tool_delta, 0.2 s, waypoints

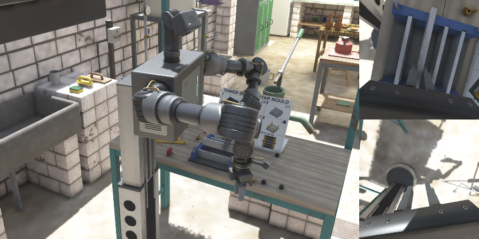R 230 862 1154, 0 100 0, 20 0 -98, 32. L 251 993 1740, -27 95 14, 47 0 88, 12. Base. Camera 1933, 0 43 90, 100 -1 0

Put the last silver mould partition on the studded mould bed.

R499500500 L500500502500500500488 B500500500
